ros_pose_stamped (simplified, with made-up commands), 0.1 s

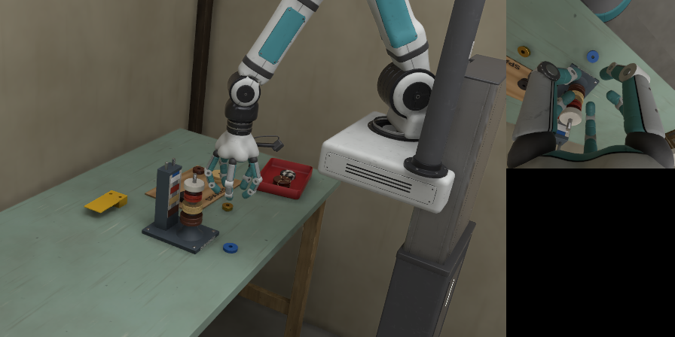R 361 239 171, 0 0 -100, 23 97 0, 57, tips 0 -37 146, 34 -11 146, 22 29 146, -21 29 146, -35 -11 146. Camera -269 1315 789, 43 -80 -41, -85 -52 12
pose: {position: {x: 0.3605, y: 0.2390, z: 0.1712}, orientation: {x: -0.117, y: -0.993, z: 0.001, w: 0.001}}
gripper: {position: 0.0568}
thumb: {thumb_x: 0.0000, thumb_y: -0.0368, thumb_z: 0.1463}
index: {index_x: 0.0345, index_y: -0.0109, index_z: 0.1465}
middle: {middle_x: 0.0219, middle_y: 0.0291, middle_z: 0.1461}
ring: {ring_x: -0.0214, ring_y: 0.0289, ring_z: 0.1461}
little: {little_x: -0.0349, little_y: -0.0109, little_z: 0.1464}

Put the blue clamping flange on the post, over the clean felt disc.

pose: {position: {x: 0.3521, y: 0.2375, z: 0.1201}, orientation: {x: -0.118, y: -0.993, z: 0.000, w: 0.002}}
gripper: {position: 0.0571}
thumb: {thumb_x: 0.0000, thumb_y: -0.0370, thumb_z: 0.1462}
index: {index_x: 0.0344, index_y: -0.0108, index_z: 0.1465}
middle: {middle_x: 0.0220, middle_y: 0.0295, middle_z: 0.1459}
ring: {ring_x: -0.0217, ring_y: 0.0291, ring_z: 0.1461}
little: {little_x: -0.0346, little_y: -0.0107, little_z: 0.1467}
